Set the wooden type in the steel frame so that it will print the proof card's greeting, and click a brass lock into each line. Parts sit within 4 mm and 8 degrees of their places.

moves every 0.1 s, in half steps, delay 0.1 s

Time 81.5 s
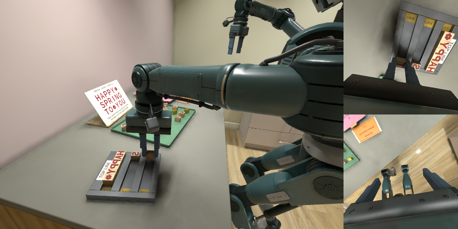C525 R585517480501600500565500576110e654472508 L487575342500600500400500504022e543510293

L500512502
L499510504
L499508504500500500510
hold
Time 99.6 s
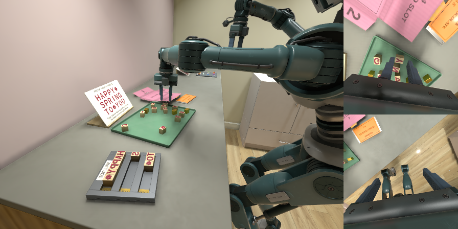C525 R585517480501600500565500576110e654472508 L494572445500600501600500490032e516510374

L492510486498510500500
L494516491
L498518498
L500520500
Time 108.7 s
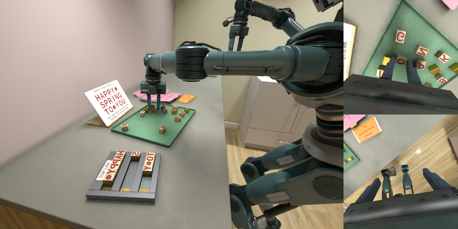C525 R585517480501600500565500576110e654472508 L481577427501600500600499496029e513514361

hold
L500502500
L500500500500500500482
L500500500
hold
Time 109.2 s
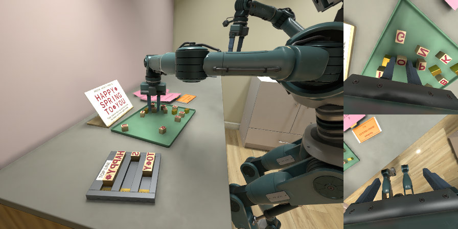C525 R585517480501600500565500576110e654472508 L481578427500600500600500496023e513514361

hold
hold
hold
L500494500e500490498
L500484500
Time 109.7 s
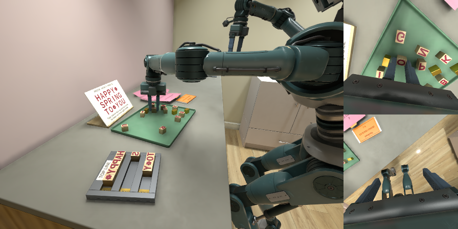C525 R585517480501600500565500576110e654472508 L481577427500600500600500496022e513513361

L501468496
L500456488
L501458462
L503468429
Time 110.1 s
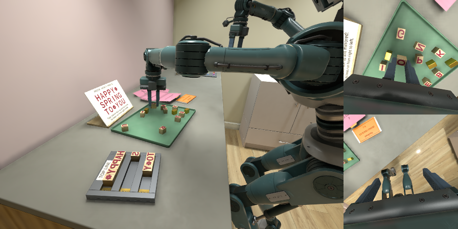C525 R585517480501600500565500576110e654472508 L481570423500600500600500496022e513509356

L503482393
L503494369500500500500
L504500354
L506500353
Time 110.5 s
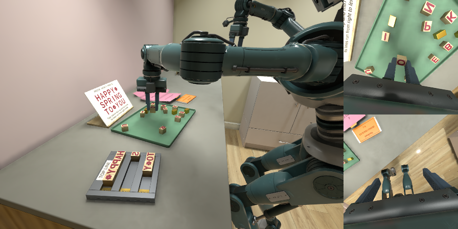C525 R585517480501600500565500576110e654472508 L482567396500600501600500496022e517509330

L506500351
L504500350
L505500348498500500500
L504500350
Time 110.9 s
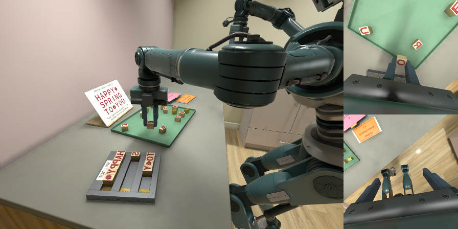C525 R585517480501600500565500576110e654472508 L484567359500600501600500496022e531510305

L506500353
L506500355e577508433
Re500504500 L505502373e566512449
L504508397
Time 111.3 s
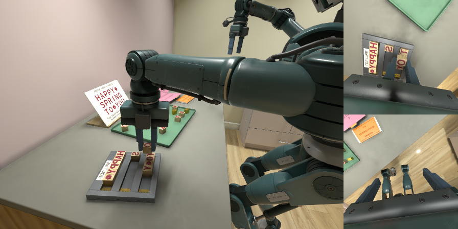C525 R585517480501600500565500576110e654472508 L486568333500600501600500496022e547512290

L502520433
L500530465
L498526487
L498516498
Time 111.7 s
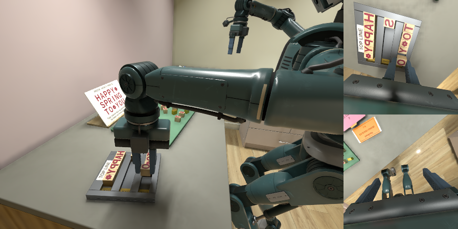C525 R585517480501600500565500576110e654472508 L486573323501600501600499496022e551512288

L500508500
hold
hold
L502500502
L501504504
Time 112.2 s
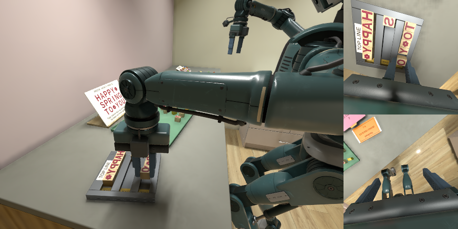C525 R585517480501600500565500576110e654472508 L486574323500600501600500496022e551512288

L501508506
L501510504
L502510502
L500510502
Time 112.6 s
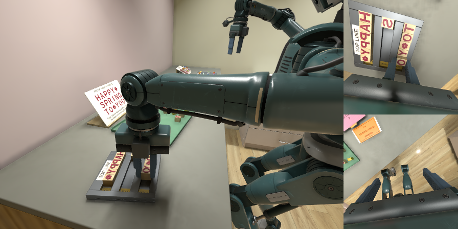C525 R585517480501600500565500576110e654472508 L487576324501600500600499496022e551512288

L499510504
L499510504500498500500
L499506504500498500510
L500504502
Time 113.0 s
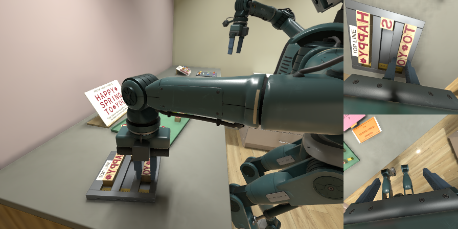C525 R585517480501600500565500576110e654472508 L486578324500600500600500497023e550511288

hold
hold
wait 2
L500494500
L500484502
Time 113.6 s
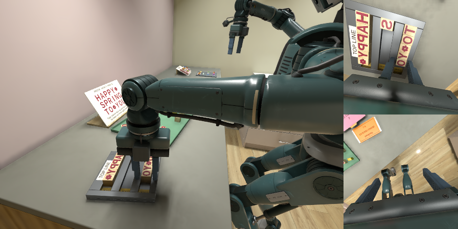C525 R585517480501600500565500576110e654472508 L486577324501600500600500497032e550511288

L496466509
L490452523500496500500
L477452551500490500500
L464460579500484500500
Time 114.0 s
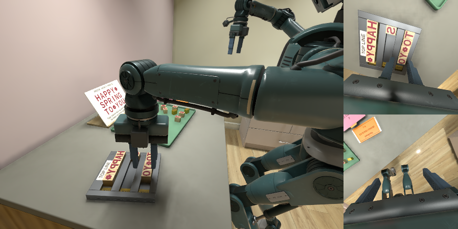C525 R585517480501600500565500576110e654472508 L483567332500600501600500502032e547511291

L453478601498480500500
L447492616500478500500
Re500498500 L446500622500476500500e419488589
L446502622500476502500
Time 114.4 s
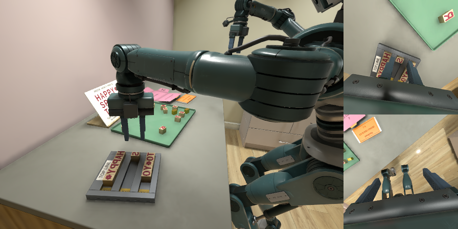C525 R585517480501600500565500576110e654472508 L471565357501600500598499519032e529510307

L444504622500476502500
L446512620500476500500
L453522603502480500500
L463532583502484500500
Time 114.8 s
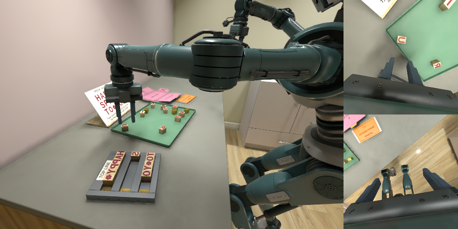C525 R585517480501600500565500576110e654472508 L460568379501600500594499534032e517509331

L477528551500490502500
L488518524500496502500
L495508505
hold
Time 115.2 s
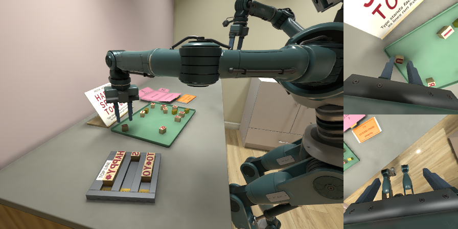C525 R585517480501600500565500576110e654472508 L457572386500600499592500539032e514511340

L500500500
hold
L500502498
L499506494
L498510487502498500500
L497514491
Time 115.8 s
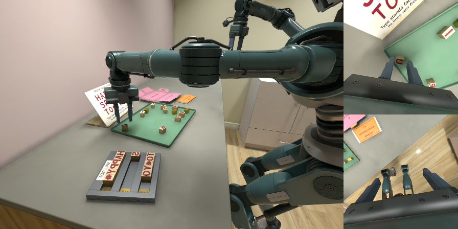C525 R585517480501600500565500576110e654472508 L457573386500600500592500539032e515511339

L500518498
L500520500
L500520500
L500514500
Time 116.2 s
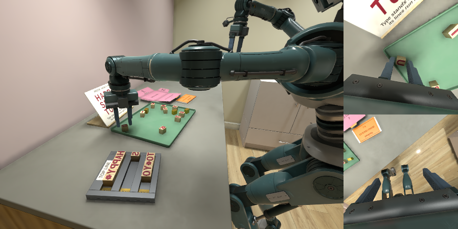C525 R585517480501600500565500576110e654472508 L457576385500600500592500539032e515513339

L500508500
L500504500
hold
L500500500500500500479
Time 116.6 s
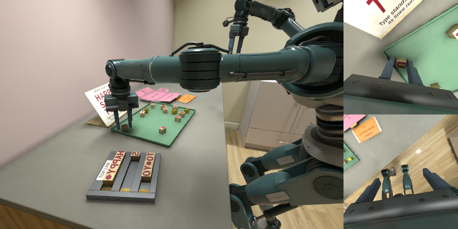C525 R585517480501600500565500576110e654472508 L457578385500600500592500539032e515513339

hold
hold
hold
hold
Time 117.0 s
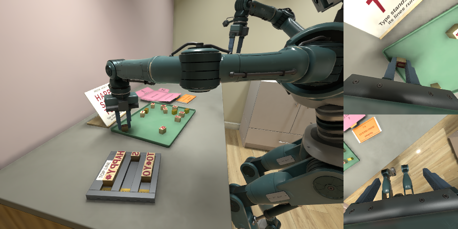C525 R585517480501600500565500576110e654472508 L457578385500600500592500539022e515513339

hold
L500494500
L500486500
L500468498500498500500
L503454494500494500500
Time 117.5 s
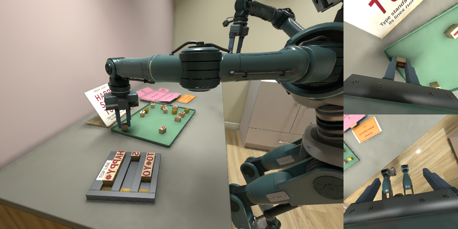C525 R585517480501600500565500576110e654472508 L457575385500600500592500540022e515512338

L507456481500478500500
L514470466500460500500
L521484449500440500500e518488444
L528494436500426498500e524490433
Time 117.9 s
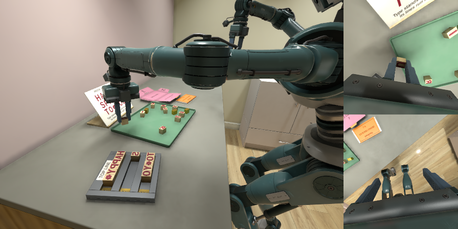C525 R585517480501600500565500576110e654472508 L460568378499600500577500564022e517509330

L531498428500418498500
L531500428500416498500
L531500428500416500500
L531500428500416500500
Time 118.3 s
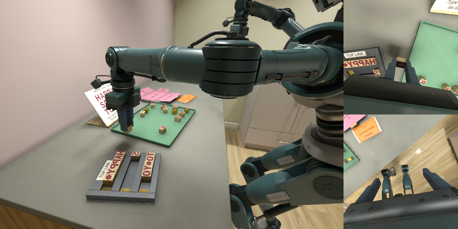C525 R585517480501600500565500576110e654472508 L467568362500600501524500597022e524509314

L531498426500414500500
L531500426500414498500
L531500428500416498500
L531500428498416500500
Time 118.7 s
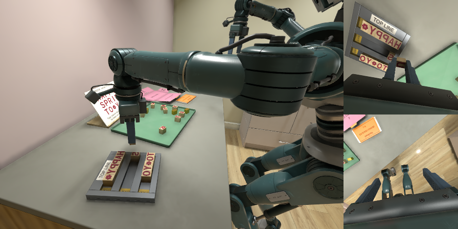C525 R585517480501600500565500576110e654472508 L474568346500600501461499592022e534510302

L531500428498414500500
L529500428500414500500
L529500428500416500500e549506462
L531500430500420500500e549508466
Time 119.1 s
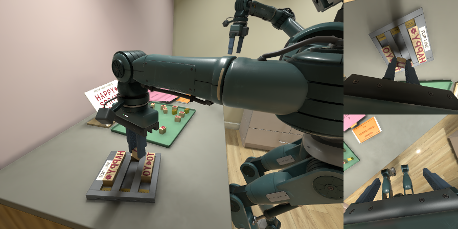C525 R585517480501600500565500576110e654472508 L482568329500600500410500543022e545511292

L527502438500428500500e546510472
L521508451500440500500
L514520468500462500500
L507530483500482500500
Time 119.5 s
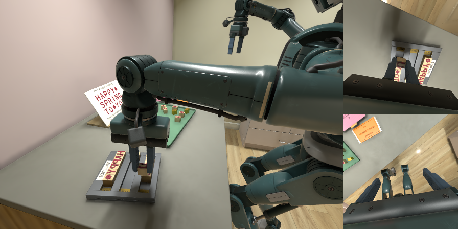C525 R585517480501600500565500576110e654472508 L486570320500600500400500508022e553512287

L503526494500492500500
L500516500
hold
hold
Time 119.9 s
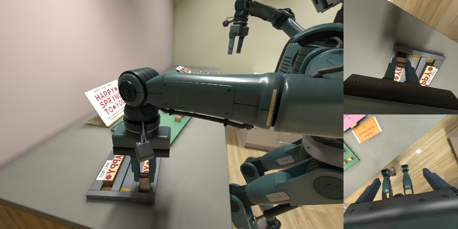C525 R585517480501600500565500576110e654472508 L486574319500600500400500504022e553512287

hold
L500502500
L500506502
L499510504
L499512504
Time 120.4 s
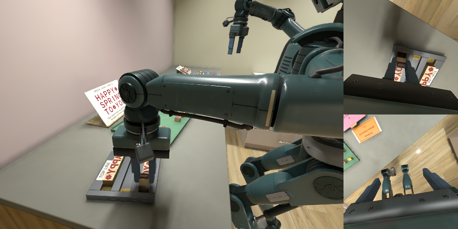C525 R585517480501600500565500576110e654472508 L486575319500600500400500504022e553512287

L500512502
L500510502
L500508502
L499508504
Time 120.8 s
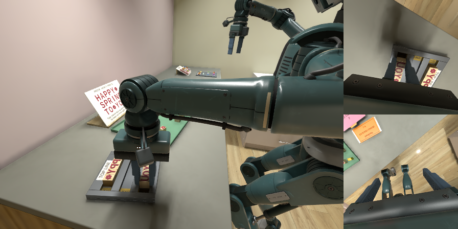C525 R585517480501600500565500576110e654472508 L486577320500600500400500504022e552512287

L499506504500500498510
hold
hold
hold
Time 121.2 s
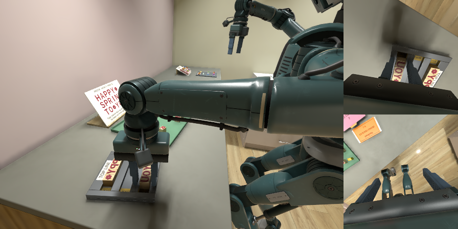C525 R585517480501600500565500576110e654472508 L486578320501600500400501504032e551512287

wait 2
L500494500
L500484500
L501466508500502500500
L502452523500508500500
L505450552500518500500
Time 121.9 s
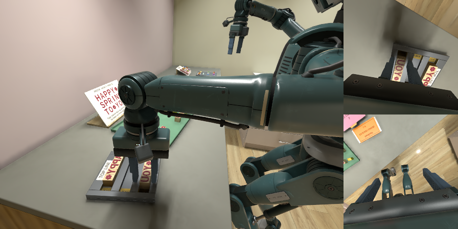C525 R585517480501600500565500576110e654472508 L486573321500600500400501505032e551511287

L508458581500530500494
L510478605500538500500
L513492622500544500500
L513500630500548500500
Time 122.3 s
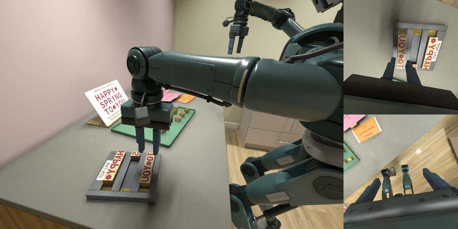C525 R585517480501600500565500576110e654472508 L488565341500600500404500529026e542511294

L513500630500546500500
L513502630500546500500e432490571
Re500494500 L514502628500546500500e435486578
L513502630500548500500e440488587
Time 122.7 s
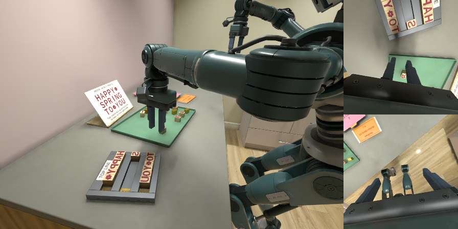C525 R585517480501600500565500576110e654471508 L490565369500600499421500561026e528509309

L511500630502548500500e445492594
L513498630502546498500
L514500628500546498500
L514504628500546500500
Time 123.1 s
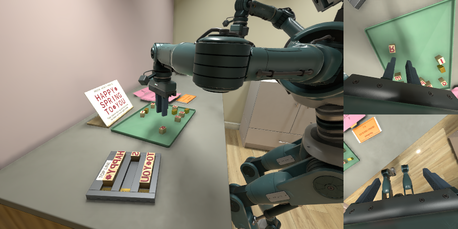C525 R585517480501600500565500576110e654471508 L493565402500600499451501587026e516508332

L512510624502546500500
L511520610502540500500
L508530589502532500500
L507528554502520500500
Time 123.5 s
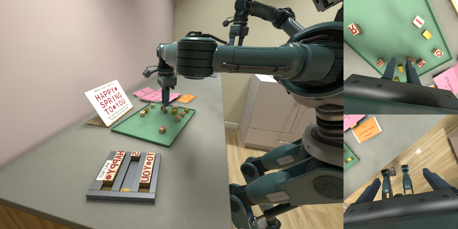C525 R585517480501600500565500576110e654472508 L495569423500600499477501597026e513510354

L502516525
L501506508500502500500
L500502502
hold
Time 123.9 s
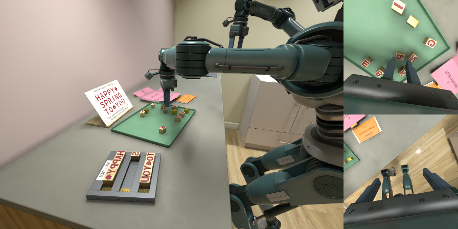C525 R585517480501600500565500576110e654472508 L495572429500600499484501599026e513511358

hold
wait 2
L500500498502500500500
L501498496
L499498496
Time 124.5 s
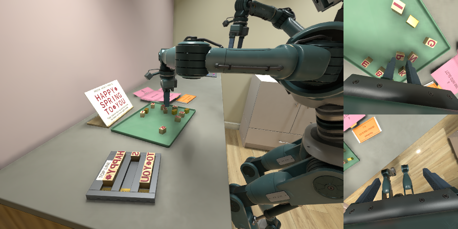C525 R585517480501600500565500576110e654472508 L495572428500600500484500599026e513511357

L501498496
hold
hold
hold
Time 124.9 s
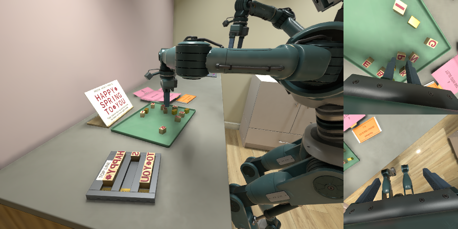C525 R585517480501600500565500576110e654472508 L495572428500600500484500599026e513511356

L498506500500500502500
L496512499
L498516500e500500500
L500518500
L500520500
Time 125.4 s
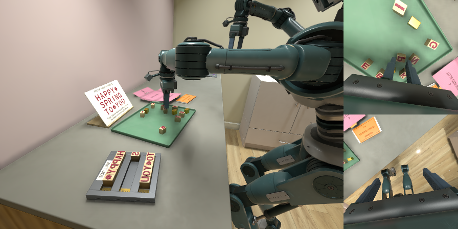C525 R585517480501600500565500576110e654472508 L495574428499600500484500599026e513511356

L500520500
L500514500
L500510500
hold
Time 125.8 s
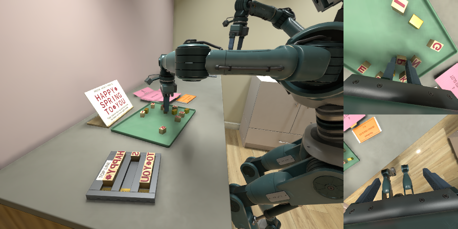C525 R585517480501600500565500576110e654472508 L495578428499600500484500599026e513512357

hold
L500500500500500500485
hold
hold
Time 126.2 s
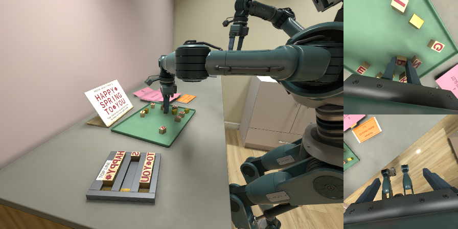C525 R585517480501600500565500576110e654472508 L495578428499600500484500599023e513513357

hold
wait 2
L500494500
L500484498
L499468496500502500500
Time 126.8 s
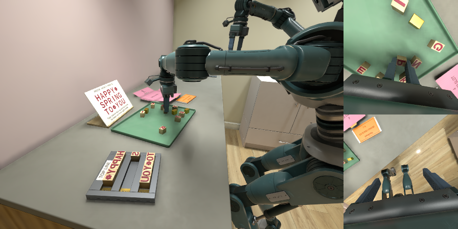C525 R585517480501600500565500576110e654472508 L495577428499600500484500599022e513512356

L498456489500506500500
L492458466500518500500
L487470439500534500500
L478484409500552500500
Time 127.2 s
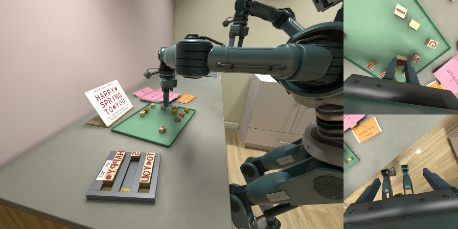C525 R585517480501600500565500576110e654472508 L494569422499600500494500600022e513509348

L474494386498564500500
L472500375498568500500
L470500371498572500500
L470500371498574500500
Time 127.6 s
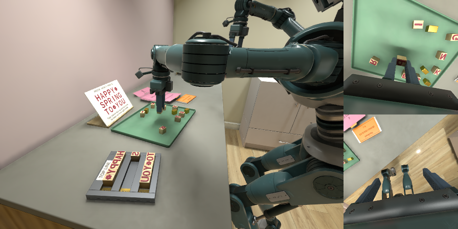C525 R585517480501600500565500576110e654472508 L488568394499600500547500588022e519509326

L471500369500574500500
L470500371500574500500
L470500371498574500500
L470500373498574500500
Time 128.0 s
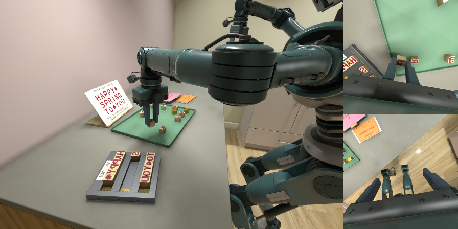C525 R585517480501600500565500576110e654472508 L483568368500600501583499556022e529510307

L469500377498572500500
L475504390498562500500
L480508409500552500500
L486520443500536500500
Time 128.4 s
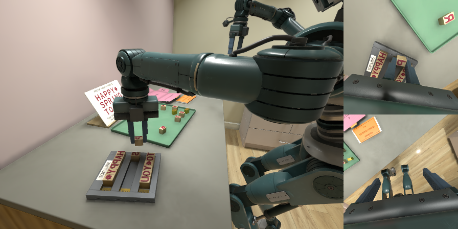C525 R585517480501600500565500576110e654472508 L477568343501600501600499510022e537510298

L493530472498520502500
L498526489
L500516498500502500500
L500508500
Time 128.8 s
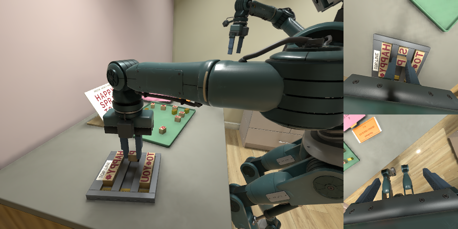C525 R585517480501600500565500576110e654472508 L476573337500600500600500496022e538510297

hold
hold
hold
L500500502
L501504504502500500500
